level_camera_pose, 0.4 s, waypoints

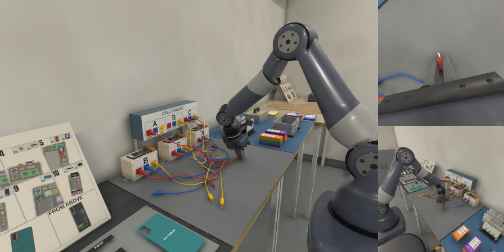R 218 395 856, 34 91 24, 57 0 -82, 12. Base. Camera 410, -1 28 96, 100 4 0
R555599464534591524557500418012 B500500500

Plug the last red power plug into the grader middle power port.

R555595464533591526559501419000
